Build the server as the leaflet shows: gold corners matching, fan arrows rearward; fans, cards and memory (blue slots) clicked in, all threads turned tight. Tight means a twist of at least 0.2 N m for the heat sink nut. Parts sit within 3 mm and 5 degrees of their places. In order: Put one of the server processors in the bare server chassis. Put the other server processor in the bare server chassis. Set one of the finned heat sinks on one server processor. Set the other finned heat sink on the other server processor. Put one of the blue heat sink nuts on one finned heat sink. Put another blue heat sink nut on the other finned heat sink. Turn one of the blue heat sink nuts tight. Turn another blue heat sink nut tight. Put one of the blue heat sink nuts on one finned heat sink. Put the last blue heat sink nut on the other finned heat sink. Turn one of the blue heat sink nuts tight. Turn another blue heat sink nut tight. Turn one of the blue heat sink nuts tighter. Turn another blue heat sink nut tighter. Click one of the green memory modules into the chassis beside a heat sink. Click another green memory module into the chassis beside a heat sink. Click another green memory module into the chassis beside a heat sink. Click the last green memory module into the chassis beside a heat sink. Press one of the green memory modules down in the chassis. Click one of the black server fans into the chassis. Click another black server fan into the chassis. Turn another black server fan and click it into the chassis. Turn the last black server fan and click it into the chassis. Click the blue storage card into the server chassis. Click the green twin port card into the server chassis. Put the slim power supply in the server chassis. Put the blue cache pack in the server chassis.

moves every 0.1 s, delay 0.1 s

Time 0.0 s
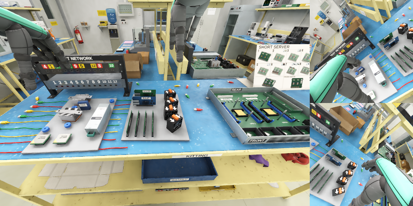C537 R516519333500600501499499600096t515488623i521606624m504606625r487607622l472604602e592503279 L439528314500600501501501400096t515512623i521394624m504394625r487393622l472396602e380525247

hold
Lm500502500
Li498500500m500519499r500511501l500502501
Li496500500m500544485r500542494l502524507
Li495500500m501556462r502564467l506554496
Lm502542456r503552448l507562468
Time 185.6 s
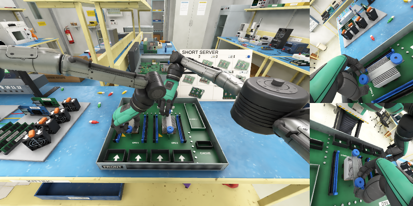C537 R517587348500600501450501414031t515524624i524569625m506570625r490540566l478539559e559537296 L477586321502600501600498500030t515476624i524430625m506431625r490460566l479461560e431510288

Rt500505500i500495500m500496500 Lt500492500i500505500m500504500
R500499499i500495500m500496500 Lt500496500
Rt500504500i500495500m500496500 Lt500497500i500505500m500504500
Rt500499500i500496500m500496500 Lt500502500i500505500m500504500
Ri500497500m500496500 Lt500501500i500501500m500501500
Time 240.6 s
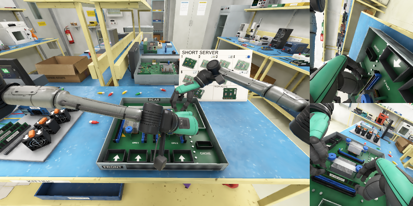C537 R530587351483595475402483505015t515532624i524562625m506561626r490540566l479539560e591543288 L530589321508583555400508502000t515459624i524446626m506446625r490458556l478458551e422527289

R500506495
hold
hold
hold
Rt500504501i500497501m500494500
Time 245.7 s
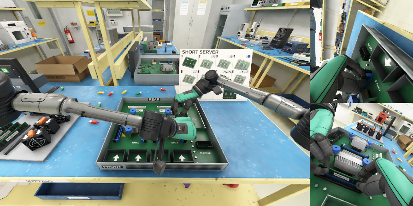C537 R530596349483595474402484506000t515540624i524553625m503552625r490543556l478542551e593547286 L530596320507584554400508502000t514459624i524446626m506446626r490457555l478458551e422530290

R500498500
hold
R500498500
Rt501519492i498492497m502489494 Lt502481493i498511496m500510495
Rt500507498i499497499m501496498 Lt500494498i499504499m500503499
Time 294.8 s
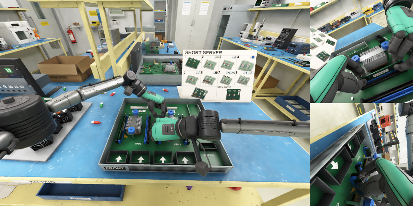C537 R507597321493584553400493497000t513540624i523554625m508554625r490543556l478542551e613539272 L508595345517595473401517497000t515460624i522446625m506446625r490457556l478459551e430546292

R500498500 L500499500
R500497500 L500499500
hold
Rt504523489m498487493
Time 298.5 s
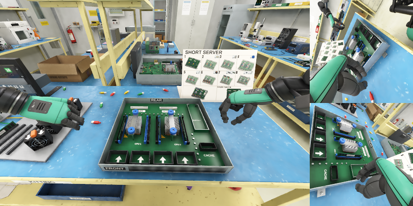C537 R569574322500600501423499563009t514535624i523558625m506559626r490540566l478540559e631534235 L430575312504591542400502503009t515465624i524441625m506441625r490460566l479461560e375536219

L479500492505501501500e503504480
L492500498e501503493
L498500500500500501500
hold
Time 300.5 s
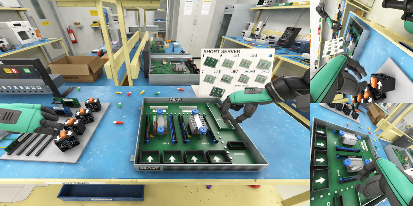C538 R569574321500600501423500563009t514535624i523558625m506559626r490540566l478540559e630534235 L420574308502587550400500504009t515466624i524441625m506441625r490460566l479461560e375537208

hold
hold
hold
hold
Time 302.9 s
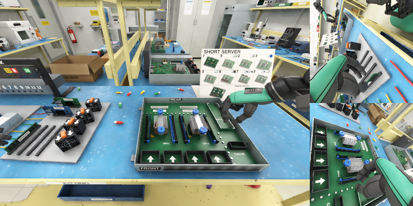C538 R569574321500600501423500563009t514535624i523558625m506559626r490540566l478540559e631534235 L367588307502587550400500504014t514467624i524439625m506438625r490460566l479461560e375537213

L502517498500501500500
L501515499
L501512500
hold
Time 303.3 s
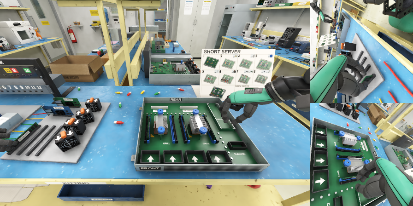C538 R569574321500600501423500563009t514535624i523558625m506559626r490540566l478540559e631534235 L368595307503587550400500505014t514467624i524439625m506438625r490460566l479461560e375537213

L500502500
hold
hold
R488501509499495502500t501497500i501503500m500502500 Lt501497500i500503500m500503500
R475502519498490505500 Lt501495500i500505500m500505500
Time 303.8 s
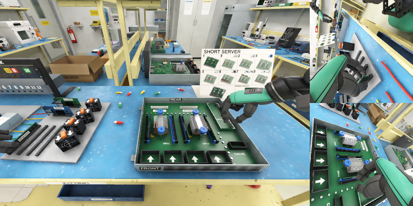C538 R569574321500600501423500563009t514535624i523558625m506559626r490540566l478540559e631534235 L368597307503587550400500505014t514467624i524439625m506438625r490460566l479461560e375537214

R463504529497485507500m500502500 Lm500505500
R456504535496482508500t500498500 Lt500496500i500505500m500505500
R452504537496481508500i500501500 Lt500496500i500505500m500505500
R451504537495481508500 L500498500t500496500i500505500m500505500e500503498
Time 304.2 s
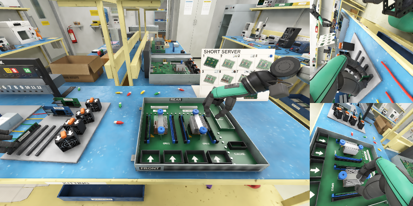C538 R555575332492600495412495547014t515532624i524561625m506561626r490540566l478540559e625532253 L368597307503587550400500505004t515463624i524443625m506444625r490460566l479461560e375537214

R452504537495480508500e453503561 L500489500t500497499i500502499m500502499e500503497
R452504538495480507500 L500477500t501487495i498506497m500505496r500499498l500499498
R455504536495482506500 L502460501t502477490i497509495m499509494r500500497l500500497
R460508530495485505500 L507452500t503475488i497511495m499511493l501500497
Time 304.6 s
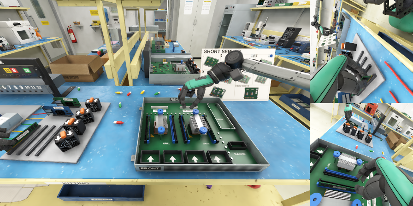C538 R535577346485598484403488521015t515532624i524562625m506562626r490540566l478540559e606533278 L368592307502587550400500505001t515462624i524446625m506446625r490460565l479461559e375538213

R472509522496490504500 L526456502t503476489i498512495m499512494r500500497l501500497
R484510513498494502500 L545469504t503477490r500500497
R494507506 L559484505t503478490l500500498
L564494505500499499500r500500497l500500498
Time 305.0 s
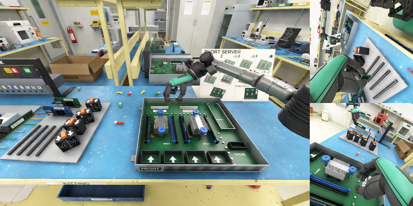C538 R522581355483595475401484505015t515532624i524562625m506562626r490540566l478540559e583538291 L378576308502587550400500505000t515460624i524446625m506446625r490460562l479461556e376537209

L565499504e501502495
R501499500500500500500e501498500 L565500504r500499497l500499498e500503501
L565500505
L566499506501500499500
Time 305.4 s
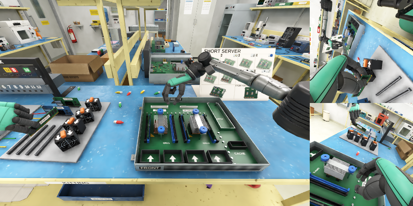C538 R521581355483595475401484505015t515532624i524562625m506562626r490540566l478540559e582538292 L404574310501587549400499503000t515460624i524446625m506446625r491460559l479460553e376537208

L566500504r499499499l500499498
L566500504
R500500500 L565500505500500499500
L565500505r500499499l500499499
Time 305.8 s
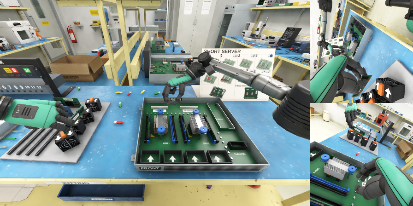C538 R521581356483595475401484505015t515532624i524562625m506562626r490540566l478540559e581538292 L431574312501587549400499503000t515460624i524446625m506446625r490459557l478459551e375536215

L566500505500499499500
L566499505
L566500505e510498555
L566500505e517494559
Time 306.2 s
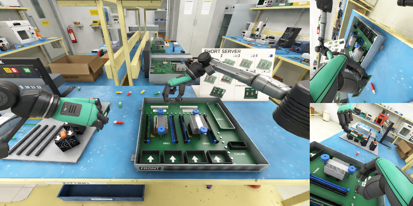C538 R521581356483595475401484505015t515532624i524562625m506562626r490540566l478540559e581538292 L458574314501587549400500502000t515460624i524446625m506446625r490458556l478458551e376536233

L566500504
L566500504
L565500505
L565500506501499499500e544497556
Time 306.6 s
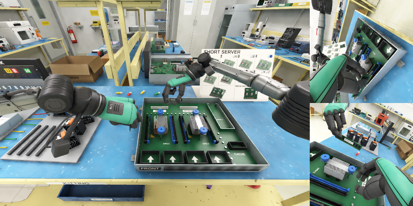C538 R521581356483595475401484505015t515532624i524562625m506562626r490540566l478540559e581538292 L485574316501587549400500501000t515460624i524446625m506446625r490458556l478458551e385534259

L565501505e549495551
L564503505e552497545
L554515504e546504534
L540528503
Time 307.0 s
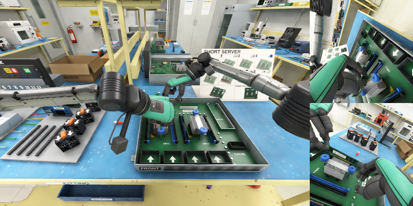C538 R521581356483595475401484505015t515532624i524562625m506562626r490540566l478540559e581538292 L511575318501587549400501500000t515460624i524446625m506446625r490458556l478458551e404532280

L522531502
L508526501
L500516501
L499506500500500500500
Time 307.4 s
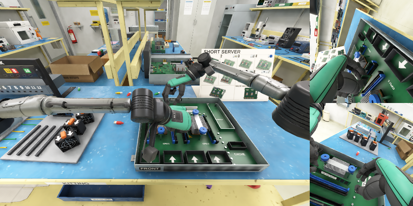C538 R521581356483595475401484505015t515532624i524562625m506562626r490540566l478540559e581538292 L522585319501587550400501500000t515460624i524446625m506446625r490458556l478458551e414538286

hold
hold
R500504494 L499503500503501498500
R500509488 L498506500506501496500
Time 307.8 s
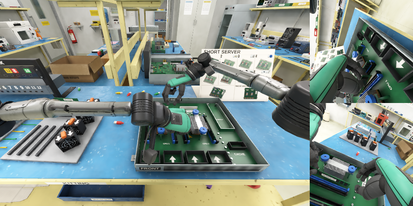C538 R521581356483595475401484505015t515532624i524562625m506562626r490540566l478540559e581538292 L522587319501587549400501500000t515460624i524446625m506446625r490458556l478458551e414539287

R500513483 L497507499507502495500
R500514482 L497505498506502495500
R500514485 L498503499
R500511490500500499500
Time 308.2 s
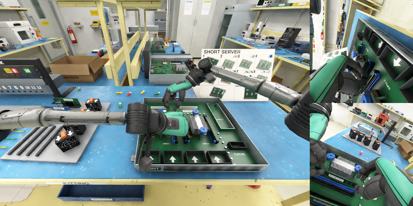C538 R521586350483595475401484505015t515532624i524562625m506562626r490540566l478540559e589540289 L521589320508582557400507503000t515460624i524446625m506446625r490458556l478458551e410543284

R500506495
hold
hold
Li496513495r500499500
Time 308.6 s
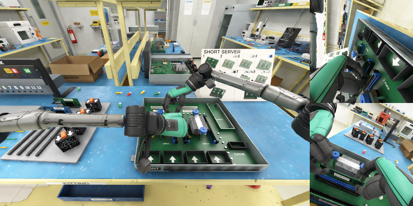C538 R521589347484595475401485505015t515532624i524562625m506562626r490540566l478540559e591541288 L521590320508582557400508503000t515460624i524446625m506446625r490458556l478458551e410544284

Rt500503500i500497500m500497500
Rt500505500i500495500m500494500
Rt500505500i500495500
Rt500505500i500495500m500494500
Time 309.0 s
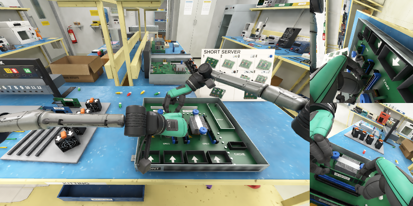C538 R521589347484595475401485505011t515534624i524560625m506559626r490540566l478540559e591541288 L521590320508582557400508503000t515460624i523446625m506446625r490457556l478458551e410544284

Rt500504500i500495500m500494500
Rt500504500i500494500
Rt500504498i499498499m500497498
Rt501514494i498495497m499494495r500500498l501500498
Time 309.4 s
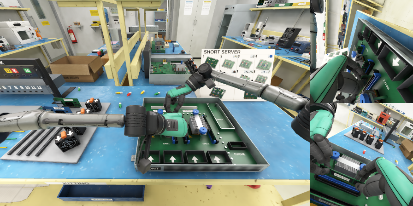C538 R521589347484595475401485505002t515537625i524554626m507554627r490540566l478540559e591541288 L521590320508582557400508503000t515460624i523447625m506446625r490457556l478458551e410544284

Rt503524489i497491495m499490493r500500497
Rt503525489i497489495m499488493l501500497
Rt503523490r500500497
Rr500500497l500500498
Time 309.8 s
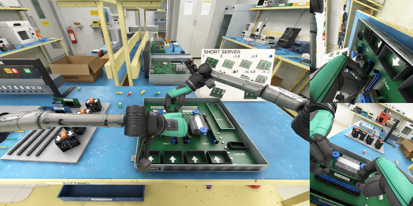C538 R521589347484595475401485505000t515540623i523554625m508554625r490540563l479540557e591541288 L521590320508582557400508503000t515460624i523447625m506446625r490457556l478458551e410544284

Rl500500498
Rm496488494r500500497l500501498
hold
Rr500501497l500501498
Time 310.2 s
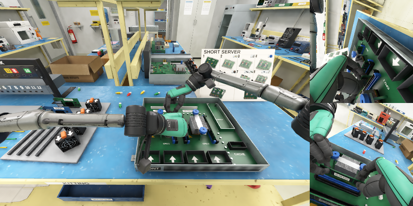C538 R521589347484595475401485505000t515540624i523554625m508553625r490540560l479540554e591541288 L521590320508582557400508503000t515460624i523447625m506446625r490457556l478458551e410544284

hold
R500500500
Rr499501498l500501498
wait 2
Rr500502499
L500499498
hold
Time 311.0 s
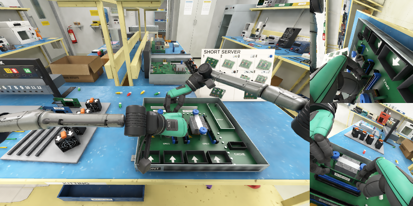C538 R521589347484595475401485505000t515540623i523554625m506553625r490542556l478542551e591541288 L521590320508582557400508503000t515460624i523447625m506446625r490457556l478458551e410544284

hold
hold
R500502500 L501502499
R500505500499499500500 L501505499499499500500
R500508500 L501508498
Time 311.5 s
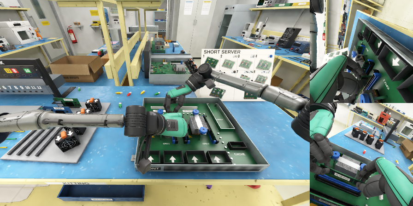C538 R521590347484595475401485504000t515540623i523554625m506553625r490543556l478542551e591541288 L521590319508582557400508503000t515460624i523447625m506446625r490457556l478458551e410544284

R499509500 L500509498
R500508500 L500508499
R500506500 L500506499
hold
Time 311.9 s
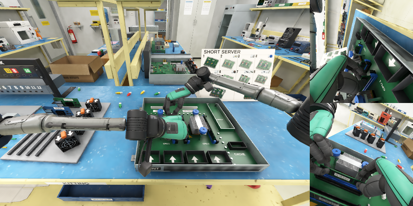C537 R521593347484595474401485504000t515540623i523554625m506553625r490543556l478542551e590543288 L522593319508582557400508502000t515460624i523447625m506447625r490457556l478458551e410546284

Rt502522491i499490496
hold
hold
R501501500 L500502499
